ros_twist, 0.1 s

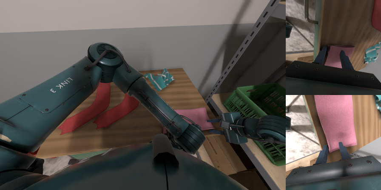R 387 -272 826, 43 31 -85, 83 23 50, 35. L 334 -66 827, 48 13 -87, 84 22 50, 44. Base. Camera 108 13 1293, 67 10 -73, 15 -99 0

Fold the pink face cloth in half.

right_twist: {linear: {x: -0.016, y: -0.003, z: 0.006}, angular: {x: -0.01, y: 0.04, z: 0.02}}
right_gripper: {position: 0.038}
left_twist: {linear: {x: -0.014, y: -0.007, z: 0.010}, angular: {x: -0.01, y: 0.04, z: 0.01}}
left_gripper: {position: 0.046}
cmd_vel: {linear: {x: 0.000, y: 0.000}, angular: {z: 0.00}}
